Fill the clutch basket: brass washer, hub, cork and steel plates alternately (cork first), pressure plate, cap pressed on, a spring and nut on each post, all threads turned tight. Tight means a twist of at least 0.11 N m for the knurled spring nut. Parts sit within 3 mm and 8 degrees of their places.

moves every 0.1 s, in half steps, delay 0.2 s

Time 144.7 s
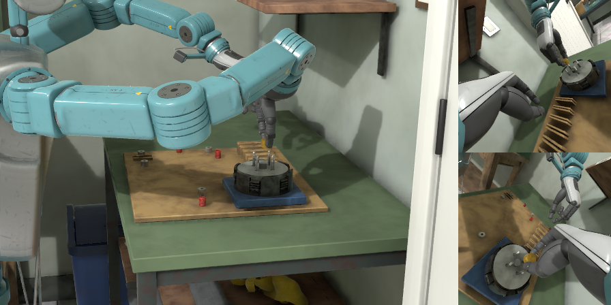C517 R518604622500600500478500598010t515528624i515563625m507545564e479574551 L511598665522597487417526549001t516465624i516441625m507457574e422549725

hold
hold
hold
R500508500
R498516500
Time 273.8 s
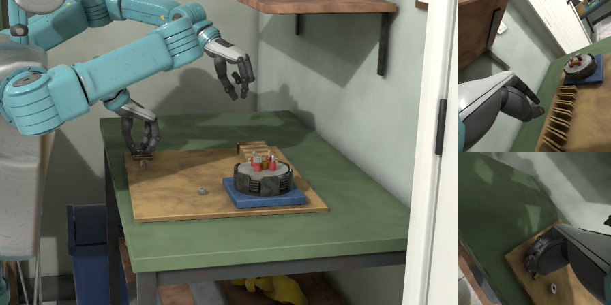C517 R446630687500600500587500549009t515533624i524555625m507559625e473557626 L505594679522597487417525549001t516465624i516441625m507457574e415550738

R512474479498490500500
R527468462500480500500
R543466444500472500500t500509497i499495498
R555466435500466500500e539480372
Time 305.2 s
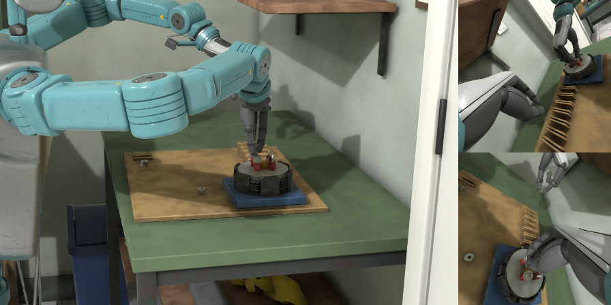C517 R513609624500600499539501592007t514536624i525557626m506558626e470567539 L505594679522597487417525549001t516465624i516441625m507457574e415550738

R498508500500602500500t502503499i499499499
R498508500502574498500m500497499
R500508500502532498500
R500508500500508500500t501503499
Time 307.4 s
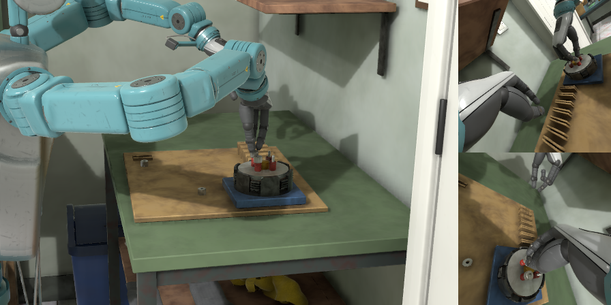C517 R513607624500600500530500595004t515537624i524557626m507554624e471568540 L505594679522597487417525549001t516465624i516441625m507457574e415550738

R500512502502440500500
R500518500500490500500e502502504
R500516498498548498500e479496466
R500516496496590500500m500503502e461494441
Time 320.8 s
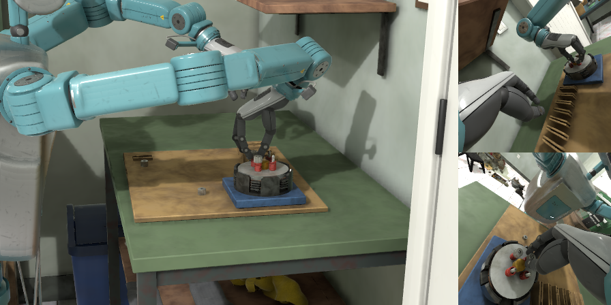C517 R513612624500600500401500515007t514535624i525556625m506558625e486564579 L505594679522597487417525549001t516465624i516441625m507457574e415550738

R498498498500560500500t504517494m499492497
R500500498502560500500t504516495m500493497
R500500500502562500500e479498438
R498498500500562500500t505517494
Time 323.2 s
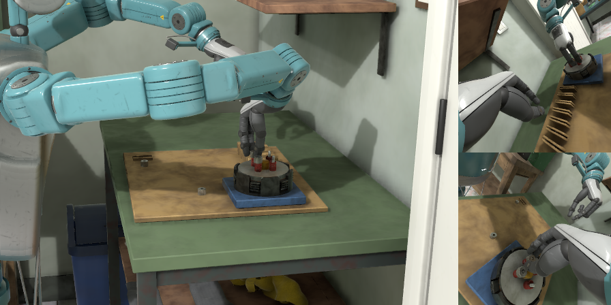C517 R513611624500600500462500593016t514531624i524561626m507562625e477563551 L505594679522597487417525549001t516465624i516441625m507457574e415550738

R504478500500476500500t500497501
R502488500500436500500e527492562
R502500502500408500500t500500501i500501500e533496588
R500500504500398500500t500502500
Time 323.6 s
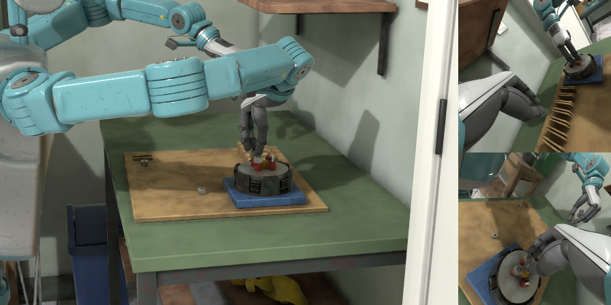C517 R513608624500600500456500590017t515530624i524561626m507562625e478563553 L505594679522597487417525550001t516465624i516441625m507457574e415550738

R500500502500396500500
R500500502500396500500t501502500e516500601
R498504502498420500500
R498512500498460500500
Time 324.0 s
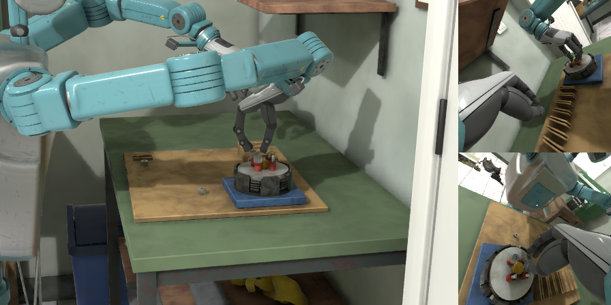C517 R513608624500600501404500529018t514530625i524562626m507562625e485563573 L505594679522597487417525549001t516465624i516441625m507457574e415550738

R500518498
R500516498
R500508500
hold
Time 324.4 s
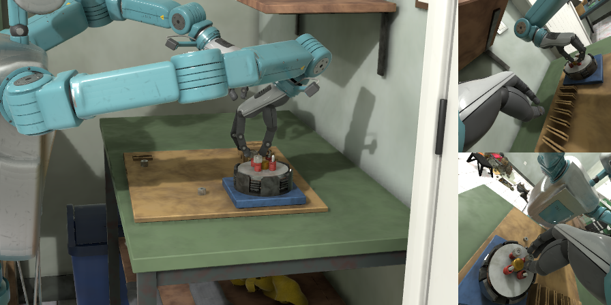C517 R513611624499600500400499502016t515531625i524562626m507562625e486564582 L505594679522597487417525550001t516465624i516441625m507457574e415550738

hold
R500502500t500504500i500496500m500497500
Rt500506500i500494500m500495500
R500500500t500506500i500494500m500494500
Rt500502499i500497499m500499499
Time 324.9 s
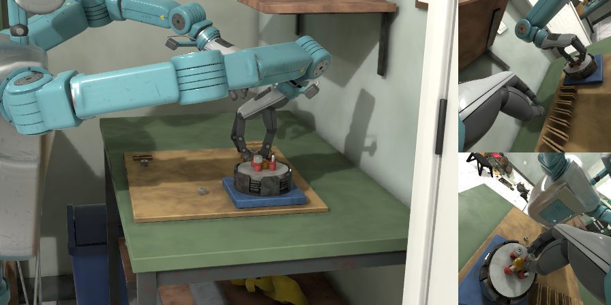C517 R513611624500600500400500503015t515532625i524561626m507562626e486564582 L505594679522597487417525549001t516465624i516441625m507457574e415550738

Rt501511497i499494498m499496498
Rt502519493i498491496m499493496
Rt503525490i497488495m499489495
Rt503523491i497488495
R500498500500504500500t503523491i497487495
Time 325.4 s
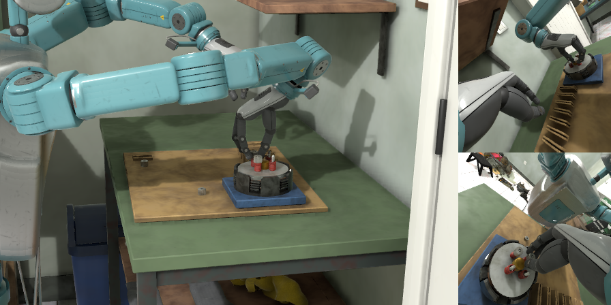C517 R513611624500600500400500503009t515535625i525558626m506559625e486564582 L505594679522597487417525549001t516465624i516441625m507457574e415550738

R500498500500526500500
R500500498500548500500e495494458
R498498498500560500500
R498498498500562500500
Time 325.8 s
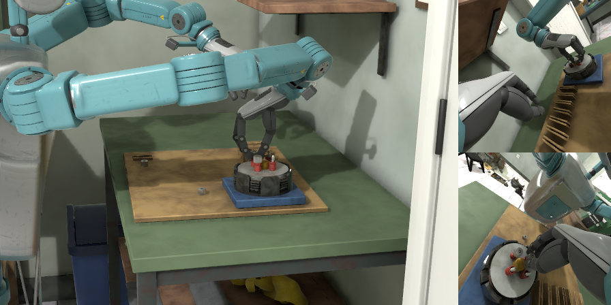C517 R513612624500600500401500516007t515536624i524558626m506558625e486565580 L505594679522597487417525549001t516465624i516441625m507457574e415550738

R498498498500562500500
R498498498500562500500e483496437
R498498498502562500500
R498498498502560500500
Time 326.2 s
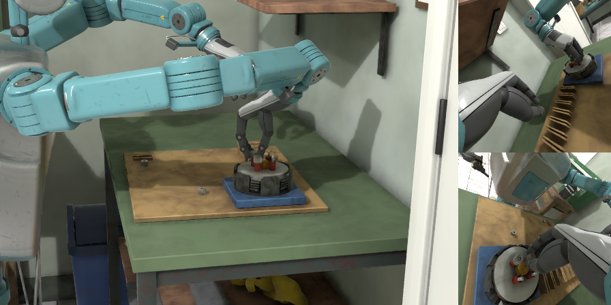C517 R513612624500600499418500558007t515536624i524558625m506558625e484564568 L505594679522597487417525549001t516465624i516441625m507457574e415550738

R498498498500560500500e475496442
R498498500500558500500
R496498500502536500500
hold
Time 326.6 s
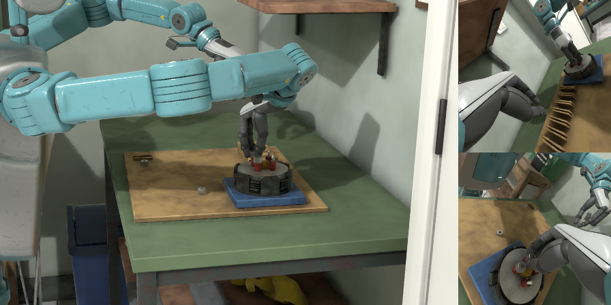C517 R513612624500600500452500588007t515536624i524558625m506558625e479563555 L505594679522597487417525549001t516465624i516441625m507457574e415550738

R498498500500502500500
hold
hold
Rt502517494i498491497m500493497
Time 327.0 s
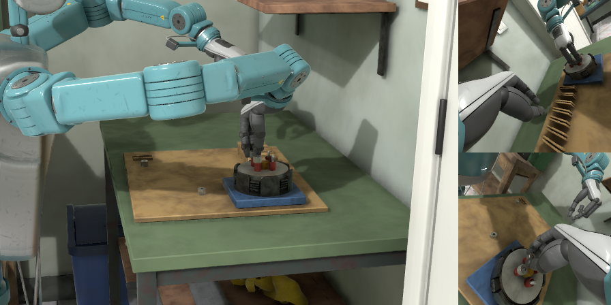C517 R513612624500600500462499593007t515536624i524557625m506558625e477563551 L505594679522597487417525549001t516465624i516441625m507457574e415550738

Rt501506498i499497499m500497499
Rt500499500i500501500m500501500
Rt500499500i500501500m500501500
Rt500499500i500502500m500502500
Rt501498500i500503500m500503500
Rt501497500i500503500m500504500
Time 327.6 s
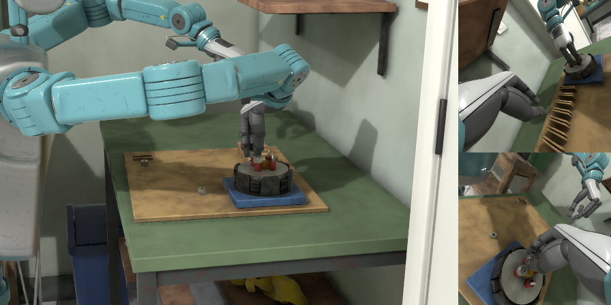C517 R513611624500600501462499593010t514534625i524559626m506559625e477563551 L505594679522597487417525549001t516465624i516441625m507457574e415550738

Rt501497500m500502500
Rt501497500
Ri500501500m500499500
Rt501497500
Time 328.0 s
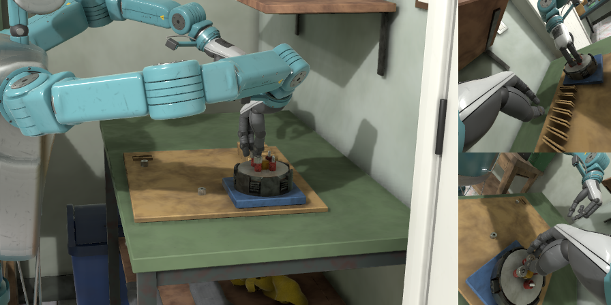C517 R513611624500600500462500592016t514532625i524562626m506563625e477563551 L505594679522597487417525549001t516465624i516441625m507457574e415550738

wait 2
R500496498
R502492498
R502484500
R502480500
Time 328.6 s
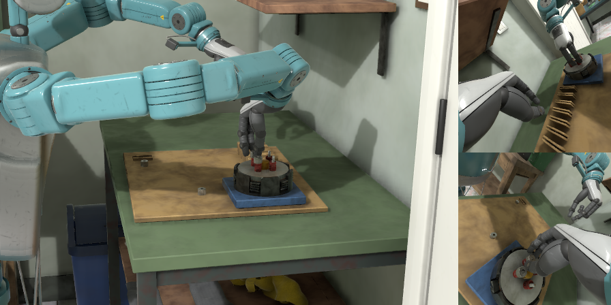C517 R513611624500600500462500592016t515531624i524563626m506562625e477563551 L505594679522597487417525549001t516465624i516441625m507457574e415550738

R502488500
Rt500499500
Rt500501500
Rm500501500
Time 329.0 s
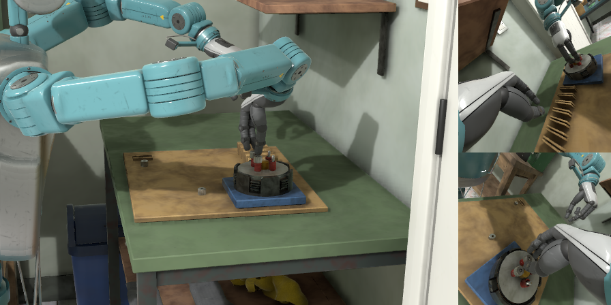C517 R513608624500600500462500592018t515529624i524563626m506562625e477562551 L505594679522597487417525550001t516465624i516441625m507457574e415550738

R500498500t500503500i499496500m501497500
R500496500t500505500i499494500m501495500
R500496500500504500500t500505500m500495500
R500498500500526500500t500505500
R500500500500550500500t500505499i500496499m500497499e477490464 Le500500502
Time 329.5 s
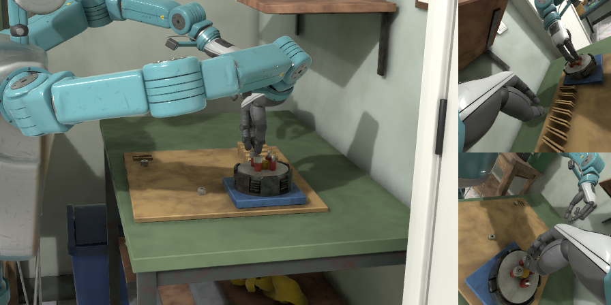C517 R513608624500600500462500592013t515532624i524560626m507559625e477562551 L505594679522597487417525549001t516465624i516441625m507457574e415550738

R498498498500562500500t500501500i501500500m500499500
R498500500500560500500i500501500m500501500
R500512500500538502500t500499500
R500518500500520502500m500501500
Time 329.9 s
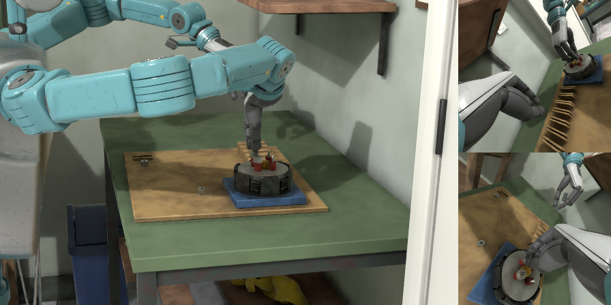C517 R513607624500600500498500600004t515537624i524556625m506556625e473561545 L505594679522597487417525549001t516465624i516441625m507457574e415550738

R500516498500536500500
R500514496498564500500m500502502e478488478
R498514496498580502500t500503500i500498500m500502502e482494481
R498514498498582502500t501507499i500496499m500500501e493508489
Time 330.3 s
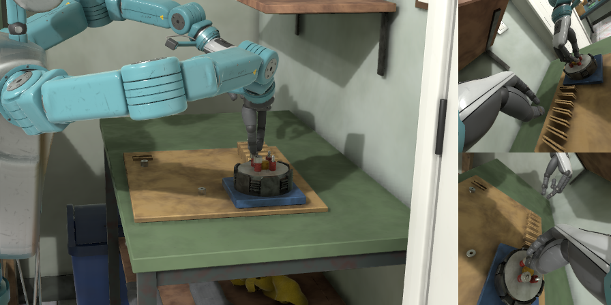C517 R513609624500600501526499597005t515536624i524557625m506555623e470561541 L505594679522597487417525549001t516465624i516441625m507457574e415550738

R498514496498582502500t501511497i499495498m500498500e506512503
R498514496498590502500e517510517
R500514498498600502500t501504498m500498500e528488542
R500514500500608502500t501501499i500501500m500500501
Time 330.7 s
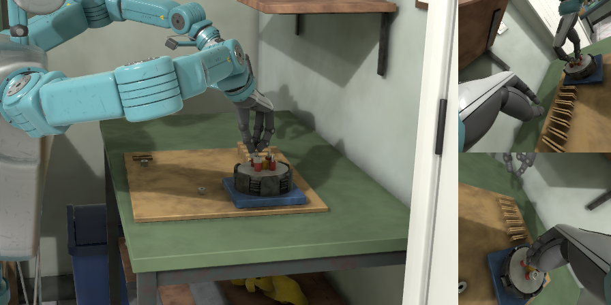C517 R513608624501600501571499570000t515540624i523553624m506556623e468561539 L505594679522597487417525550001t516465624i516441625m507457574e415550738

R500514500498612502500t501500500i501501501
R498512498498614502500t502502500e539460603
R498514498498614502500t503505499i500499500m500499501e531460610
R498514498498614502500e525470608
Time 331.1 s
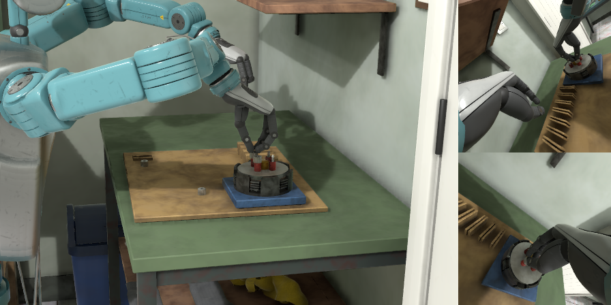C517 R513609624501600501600499491000t513539623i523554625m506555623e475555551 L505594679522597487417525549001t516465624i516441625m507457574e415550738

R496514498498614504500t502503499e521486603
R496514500498588504500t502502500i500501501m499499501e512494577
R496512500496544502500t501500500e506498544
Ri500502500
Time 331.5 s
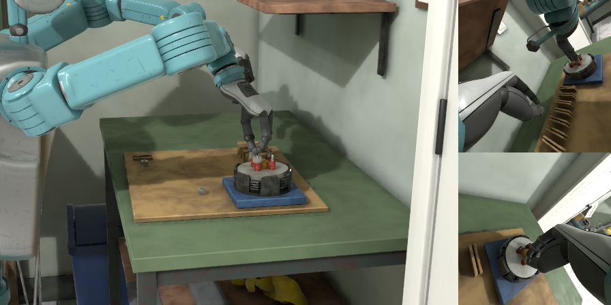C517 R513609625501600501561500421000t514541623i523553624m507558625e480548573 L505594679522597487417525549001t516465624i516441625m507457574e415550738

Rt501498501m500498499
Rt501497501
R498506498t500499501i500500501m500499500
R498500498t499500500i500499500m500500501
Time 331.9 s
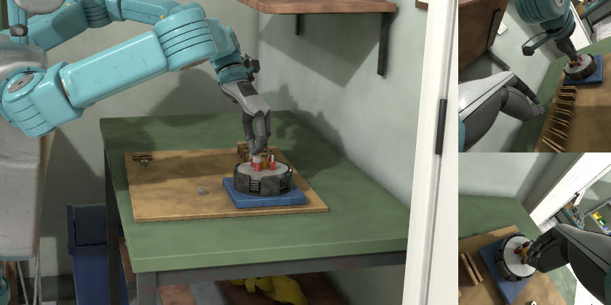C517 R513609625502600500552499415000t514541623i523554624m506558625e480548578 L505594679522597487417525550001t516465624i516441625m507457574e415550738

R498496500500474502500t500499500i500500501m500501500
R498498500500430502500t500498500i500501500m500502500
R498498498500400500500t500497500i500503500m500503500e483504419
R500500498500392500500t500496500i500503500m500503500
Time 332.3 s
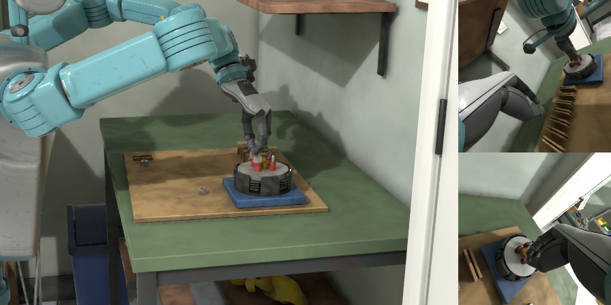C517 R513608625501600500564500423001t514541623i523554625m506559626e480547576 L505594680522597487417525549001t516465624i516441625m507457574e415550738

R500500498500390500500t500495500i500506500
R500500498500390500500t501494501i500506500e468538400
R500500496500390500500t501495501
R500500498500392500500t501496501
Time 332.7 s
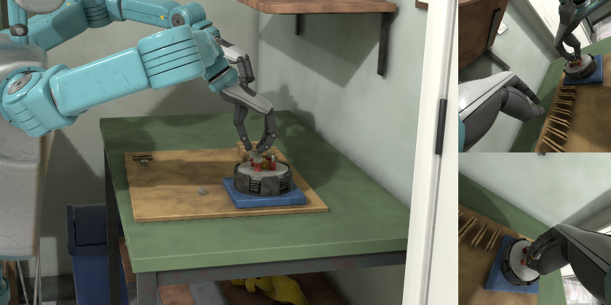C517 R513608624500600500600500493010t514536623i523559625m506562626e476551556 L505594679522597487417525549001t516465624i516441625m507457574e415550738

R502500498500398502500i501501500
R504502498500406502500
R504500498502410500500e493520485
R502500498502410500500
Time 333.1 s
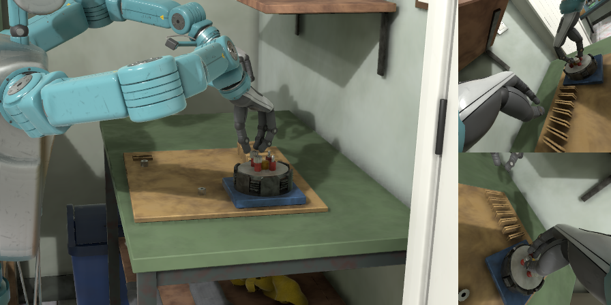C517 R512608624500600500576500565016t515532624i524562625m506562626e469561540 L505594679522597487417525550001t516465624i516441625m507457574e415550738

R502500500500408500500e522524518 Le500500502
R502502500500402500500
R502502500500396500500
R500498502500390500500
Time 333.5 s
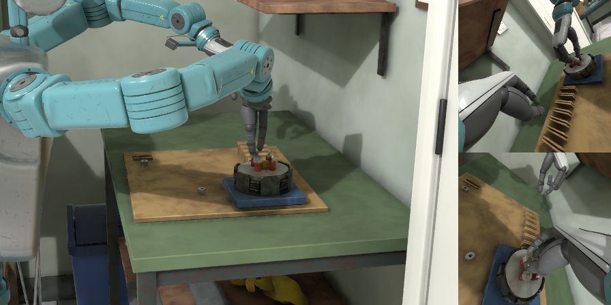C517 R513608624500600500518500598016t515531624i524562625m506562626e470565540 L505594679522597487417525549001t516465624i516441625m507457574e415550738

R500500502500388500500
R502502502500388500500
R500502502500388498500e537494609
R498500502500398498500
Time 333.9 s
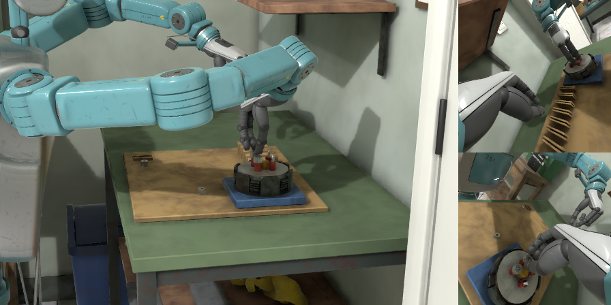C517 R513608624499600500441499581016t515531624i524562625m506562626e480568554 L505594679522597487417525549001t516465624i516441625m507457574e415550738

R498500502498416498500e517488587
R502504500496428498500e508484572
R502502500498440498500e503470558
R500506500498466500500
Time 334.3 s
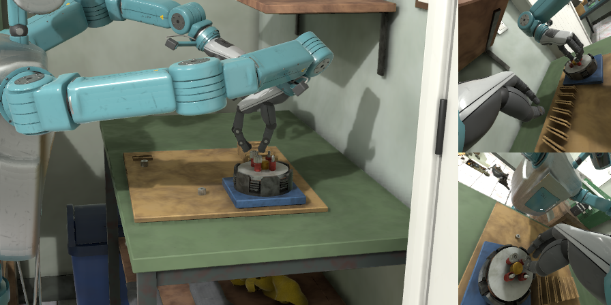C517 R513608624499600501405499530016t515531624i524562625m506562626e486567575 L505594679522597487417525549001t516465624i516441625m507457574e415550738

R500514498
R500518498
R500512500500500498500
hold
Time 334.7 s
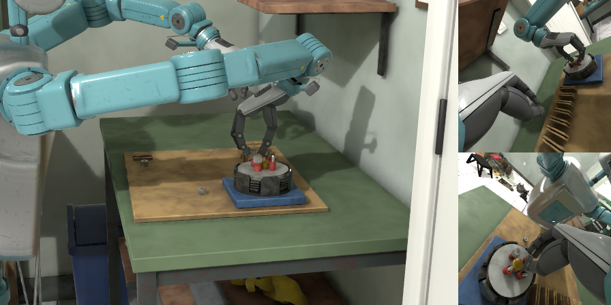C517 R513610624499600499400499503016t515531624i524562625m506562626e486564583 L505594679522597487417525549001t516465624i516441625m507457574e415550738

R500502500
hold
hold
Rt500504500i500497500m500495499
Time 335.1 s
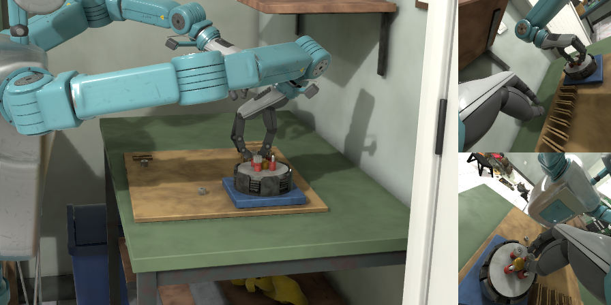C517 R513611624500600499400500502016t515531624i524562625m506562626e486565582 L505594679522597487417525549001t516465624i516441625m507457574e415550738

Rt500505500i500496500m500494499
Ri500496500m500494500
Rt500499500m501500500
Rt501507498i499498499m500497498
Rt502516495i498495498m499494496
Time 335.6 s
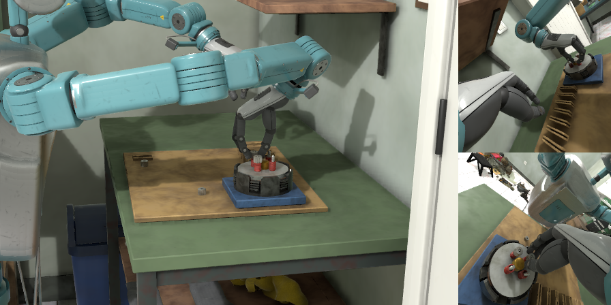C517 R513611624500600500400500502011t515533625i524560625m506558626e486565582 L505594679522597487417525549001t516465624i516441625m507457574e415550738

Rt502523491i498491496m499490495
hold
Rt502518493i498491497
Rt502514495i498494498m500492497
hold
Rm499493497
hold
R500498500500508500500e498494494
R500498498500532500500t502516495i499493498m500492497e496492474
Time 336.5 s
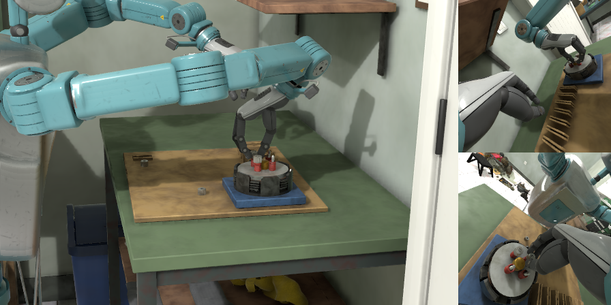C517 R513612624500600499400500502008t515535624i523559625m506558625e486565582 L505594679522597487417525549001t516465624i516441625m507457574e415550738

R500500498500552500500t503519493i499492497m500491496
R500500498500560500500t504521492i499491497m500490495
R500500498500562500500m500489495
R498500498500562500500t507521492e485492437
